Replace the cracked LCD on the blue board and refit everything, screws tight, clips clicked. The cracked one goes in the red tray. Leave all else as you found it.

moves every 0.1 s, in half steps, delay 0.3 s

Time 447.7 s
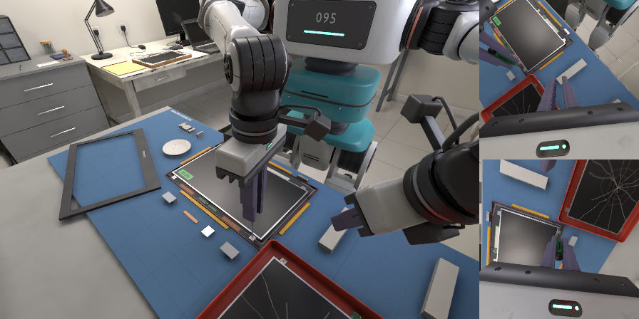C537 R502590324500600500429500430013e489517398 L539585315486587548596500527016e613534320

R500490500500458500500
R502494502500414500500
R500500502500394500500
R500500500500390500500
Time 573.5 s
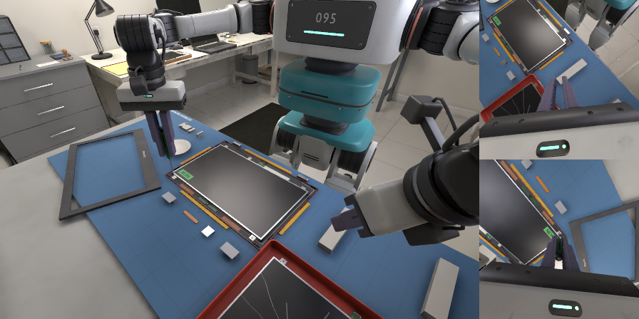C537 R452589372500600500400500502013e442532446 L539585315486587548596500527016e613534320

R500504500500588500500e499496504
R498504500500608500500
R498504500500610500500
R498504500500612500500
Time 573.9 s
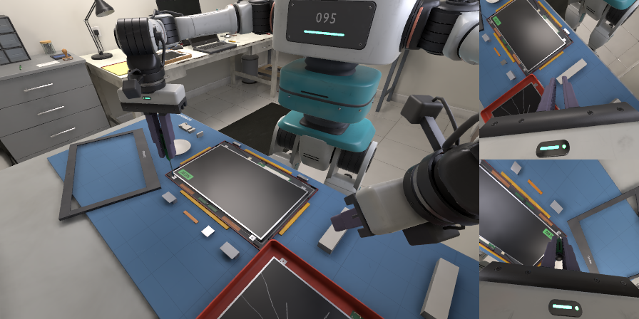C537 R452591372500600500406500535013e442532446 L539585315486587548596500527016e613534320

R500504500500612502500
R498504502500612502500
R498504502500612500500
R498504502500612500500
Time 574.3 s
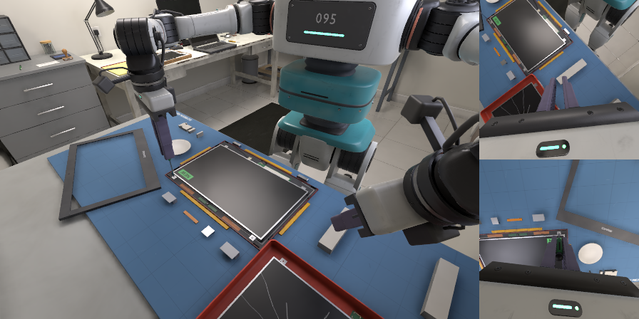C537 R451591373500600501472499596013e442533446 L539585315486587548596500527016e613534320

R500504502500612502500
R500504502500614502500
R500504502500614500500
R500504502500612500500
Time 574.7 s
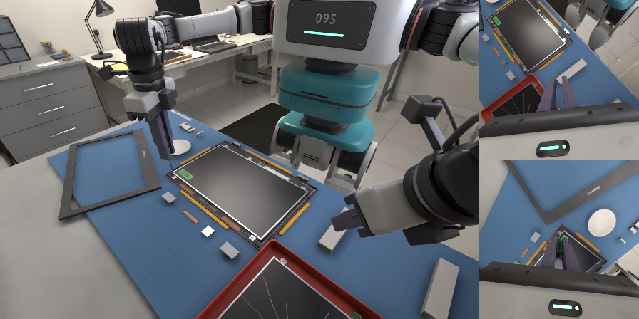C537 R451591373500600500543500590013e442534446 L539585315486587548596500527016e613534320

R500504500500612500500
R500504500500612500500
R500504500500612500500
R500504500500612502500
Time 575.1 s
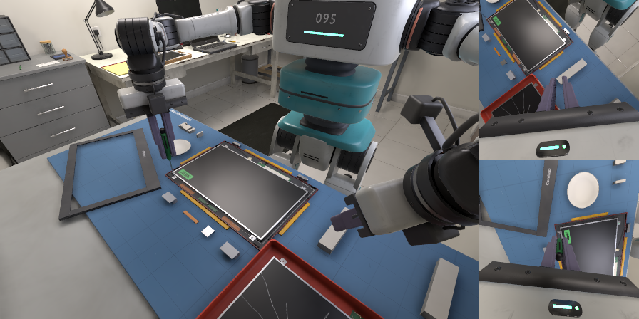C537 R452591373500600500596500528013e442535447 L539585315486587548596500527016e613534320

R500504500500612502500
R500504500500612500500
R500504500500612500500
R500504500500612500500
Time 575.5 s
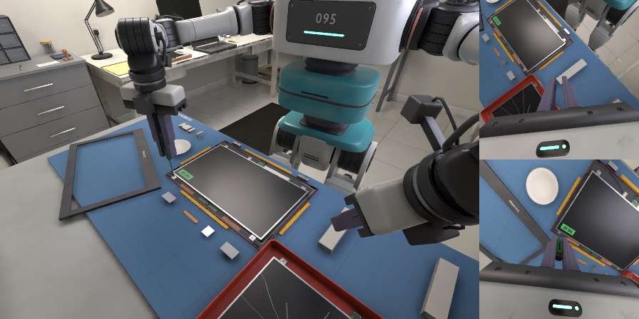C537 R452591373500600500585500447013e442536446 L539585315486587548596500527016e613534320

R500504500500612500500
R500504500502612500500
R500504498502612500500
R500504498500612502500
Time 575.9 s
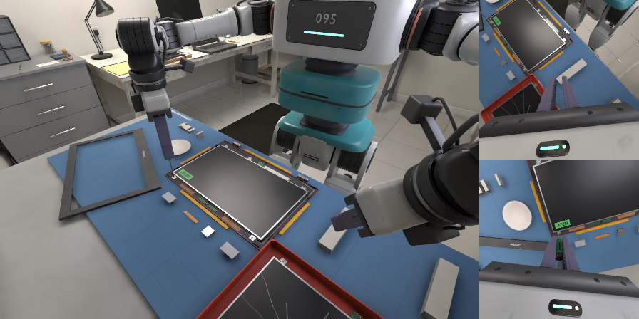C537 R452591373500600500518500402013e443538446 L539585315486587548596500527016e613534320

R500504500500612502500
R500504500500612500500
R500502500500606500500
R500496500500566500500
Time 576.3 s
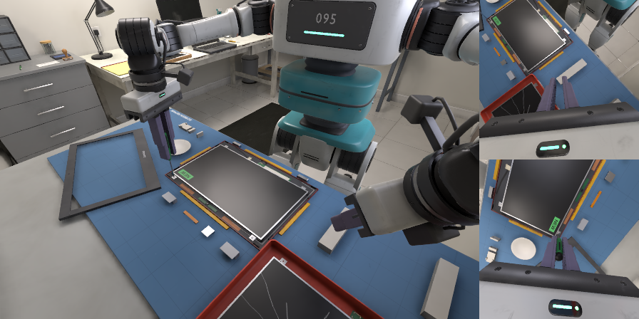C537 R452591373500600500439500421013e443539445 L539585315486587548596500527016e613534320

R500490500500516500500
R500488500500458500500
R500494500500412500500
R500500500502394500500
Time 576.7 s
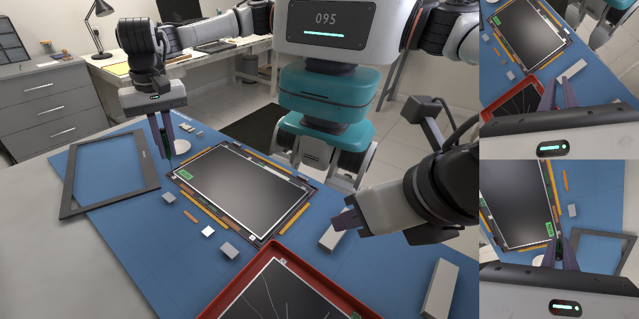C537 R452590373500600500409500458013e443540445 L539585315486587548596500527016e613534320

R502500500500390500500
R502500500500390500500
R500500502500390500500
R500500500500388500500
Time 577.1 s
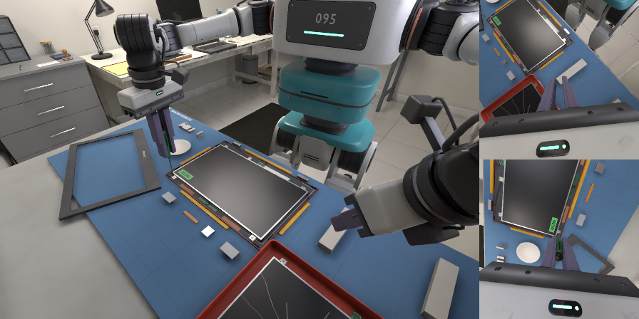C537 R452589373500600500461500408013e443538445 L539585315486587548596500527016e613534320

R500500500500388500500
R500500502500390500500
R498500502500390500500
R498500500500388500500
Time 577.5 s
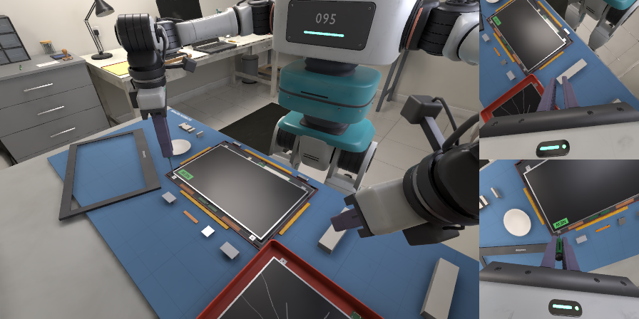C537 R452589373500600500542501409013e443537445 L539585315486587548596500527016e613534320

R498500500500388498500
R498500500500390498500
R498500500500390500500
R500500500500390500500
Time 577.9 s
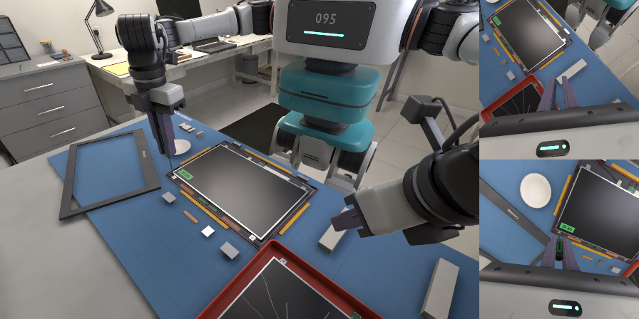C537 R452589373500600500596500470013e442536446 L539585315486587548596500527016e613534320

R500500500500388500500
R498500500500388500500
R500498500500390500500
R500498498500390500500
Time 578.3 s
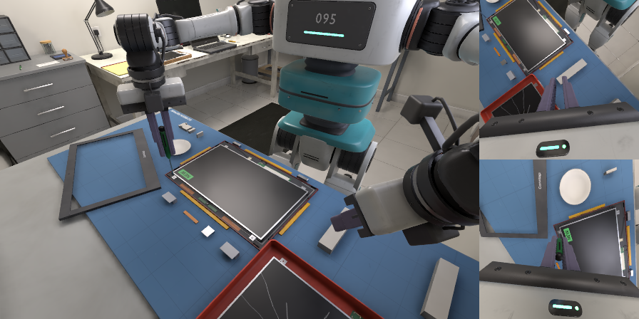C537 R451589373500600500586500551013e442535446 L539585315486587548596500527016e613534320

R500500498500388500500
R500500498500388500500
R500500500500390500500
R500500500500390500500
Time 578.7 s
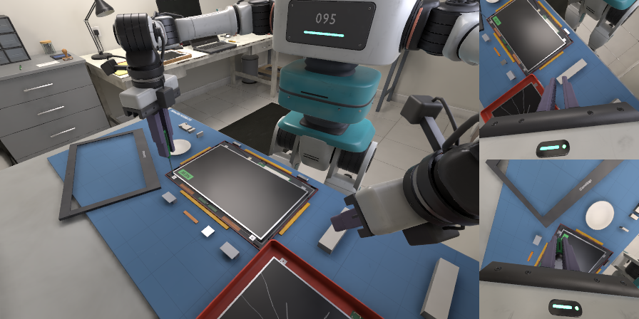C537 R451589373500600500520500598013e442534446 L539585315486587548596500527016e613534320

R500500500500388500500e500490498
R500500498500388500500
R502500498500390500500
R502500500500390502500
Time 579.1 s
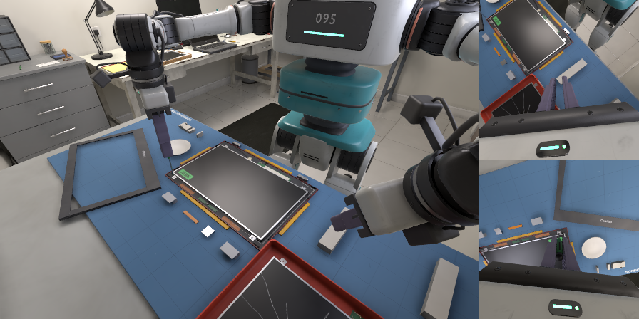C537 R451589373500600500440500580013e442533446 L539585315486587548596500527016e613534320

R500500500500396502500
R500500500500434500500
hold
hold
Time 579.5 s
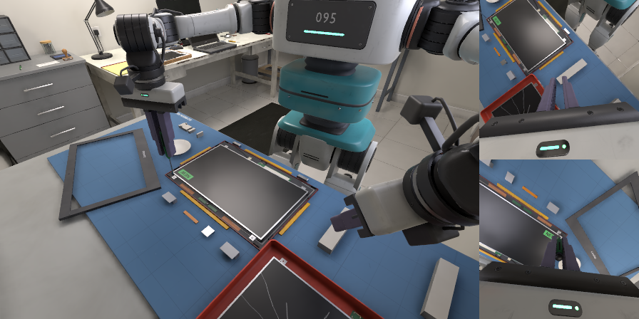C537 R451589372500600500401500512013e442532446 L539585315486587548596500527016e613534320

R500500500500500500500
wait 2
R500508500
R500514500500508500500
R500512500500546500500
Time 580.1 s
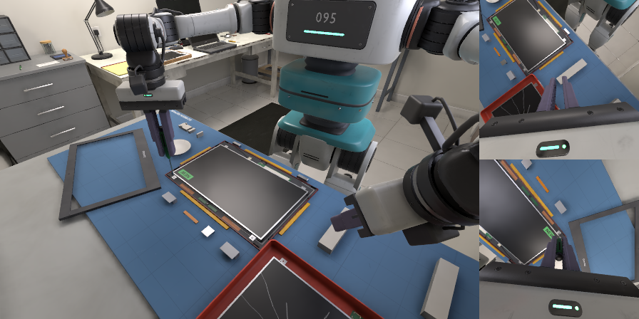C537 R452589372500600500400500501013e442532446 L539585315486587548596500527016e613534320

R500504500500588500500
R498504500500608500500
R498504502500612500500
R498504502500612500500
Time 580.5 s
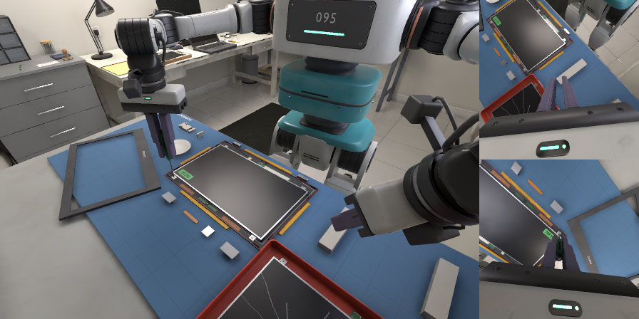C537 R452591372500600500406500535013e442533446 L539585315486587548596500527016e613534320

R498504502500612500500
R498504502500612500500
R500504502500612500500
R500504502500612500500
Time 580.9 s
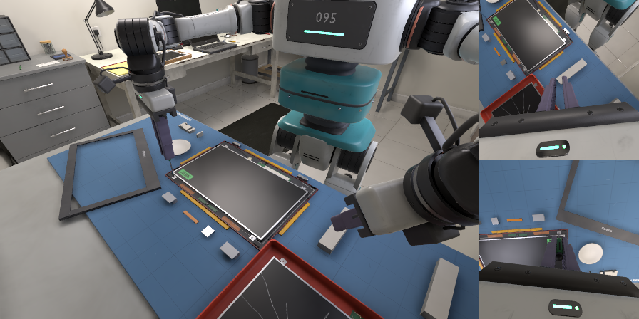C537 R451591373500600500462500593013e442534446 L539585315486587548596500527016e613534320

R500504502500612500500
R500504502500612500500
R500504502500612500500
R500504502500612500500e500498498
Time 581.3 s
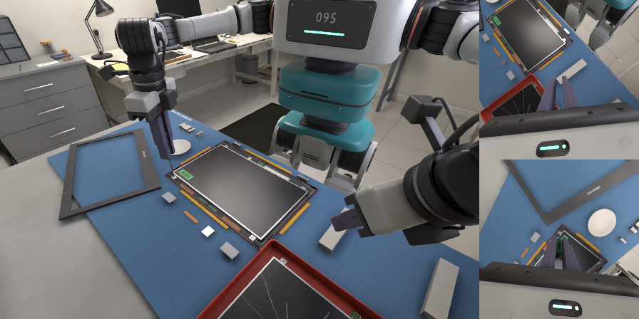C537 R451591373500600500544500590013e442535447 L539585315486587548596500527016e613534320

R500504502502612500500
R500504500500612500500
R502504502500612500500
R502504500500612500500
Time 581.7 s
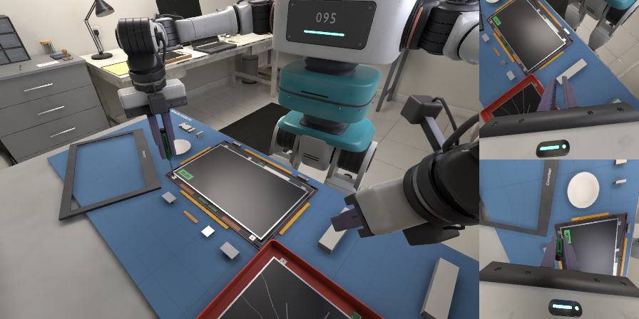C537 R452591373500600500596500528013e442535447 L539585315486587548596500527016e613534320

R500504500500612500500
R500504500502612500500
R500504500500612500500
R500504500500614502500
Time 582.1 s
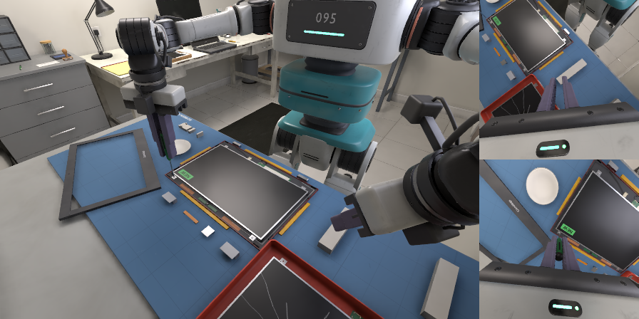C537 R452591373500600500585500448013e442537446 L539585315486587548596500527016e613534320

R500504500500614500500
R500504500500612500500
R500504500500612500500
R500504500502612500500
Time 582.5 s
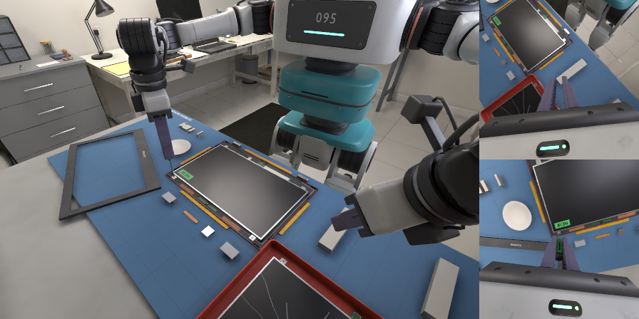C537 R452591373500600500507500400013e443538446 L539585315486587548596500527016e613534320

R500504498502612500500
R500504500500612500500
R500502500500604500500
R498496500500566500500
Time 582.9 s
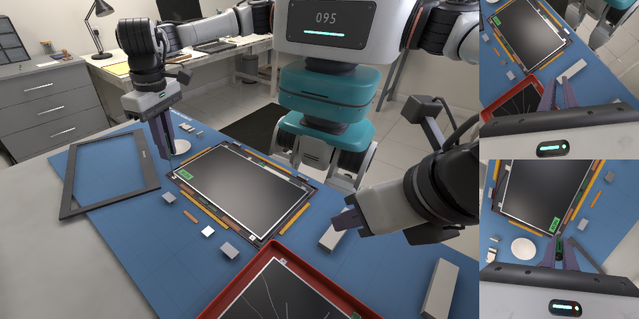C537 R452591373500600500439500421013e443540445 L539585315486587548596500527016e613534320

R500490500500516500500
R500488500500458500500
R500494500500412500500
R500500500500392500500
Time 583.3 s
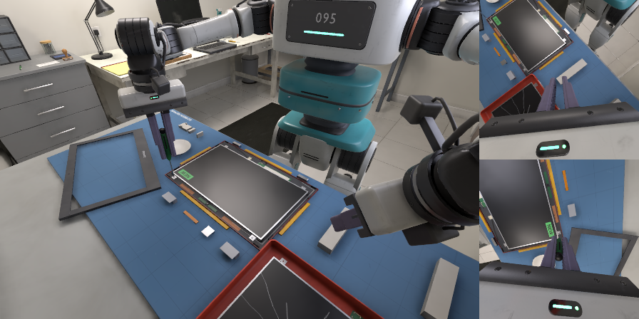C537 R452590373500600500409500458013e444540445 L539585315486587548596500527016e613534320

R502500502500390500500
R502500502500390500500
R500500502500390500500
R500500500500390500500
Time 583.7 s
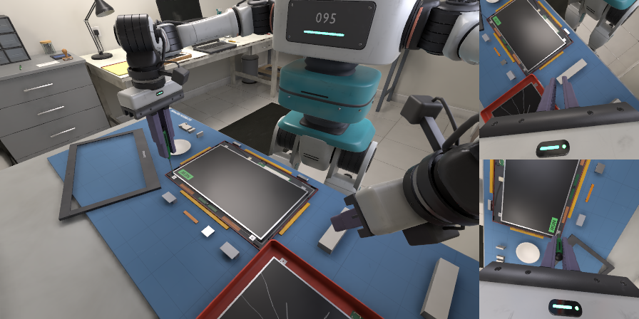C537 R452589373500600500461500408013e443539445 L539585315486587548596500527016e613534320

R500498500500388500500
R500498500500388500500
R498500502500390500500
R498502502500390500500
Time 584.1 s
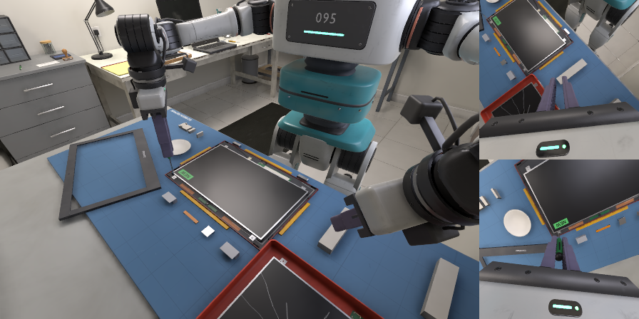C537 R452589373500600500542500409013e443537446 L539585315486587548596500527016e613534320

R500500500500388500500
R500500500500388500500
R498500500500390500500
R498500500500390498500
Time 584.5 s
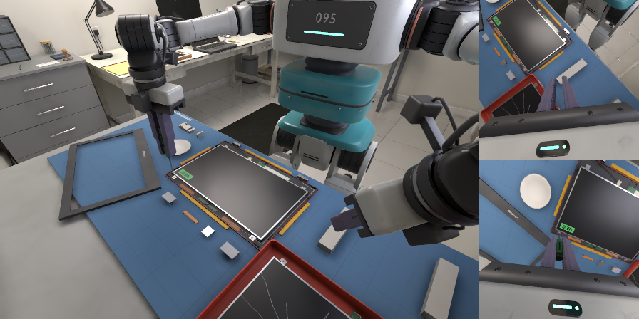C537 R452589373500600500595500470013e443536446 L539585315486587548596500527016e613534320

R498500498500388498500
R498500498500388500500
R500500500500390502500
R500500500500390500500
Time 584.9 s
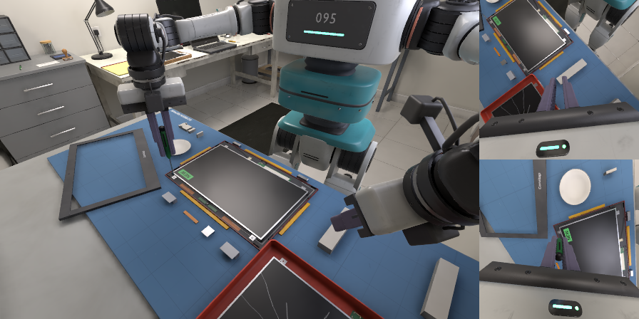C537 R451589373500600500586500551013e442535447 L539585315486587548596500527016e613534320

R500500500502388500500
R500498498502388500500
R500498498500390500500
R500500498500390500500
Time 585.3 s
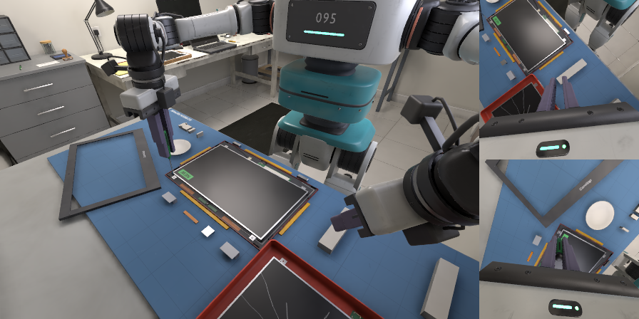C537 R451589373500600500520500598013e442534446 L539585315486587548596500527016e613534320

R500502500500388500500
R502500500500388500500
R502500500500390500500
R500500500500390500500
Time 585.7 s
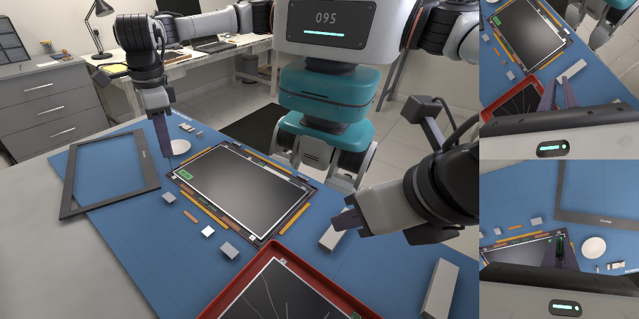C537 R451589373500600500440500580013e442533446 L539585315486587548596500527016e613534320

R500500500500396500500
R500498500500436500500
R500498500500478500500
R500500500500496500500
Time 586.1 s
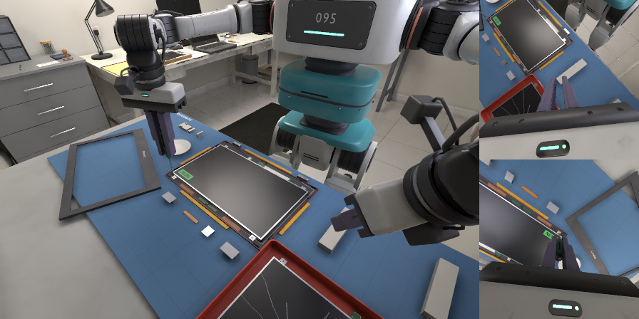C537 R452589373500600500401500512013e442533446 L539585315486587548596500527016e613534320

hold
R500502500
R502508500
R502516500500508500500
R500512500500546500500
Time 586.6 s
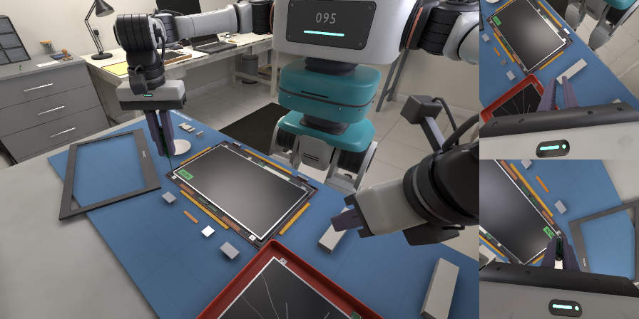C537 R452589373500600500400500502013e442533446 L539585315486587548596500527016e613534320

R500506500500588500500
R498506500500608500500
R498506500500610500500
R498506500500612500500
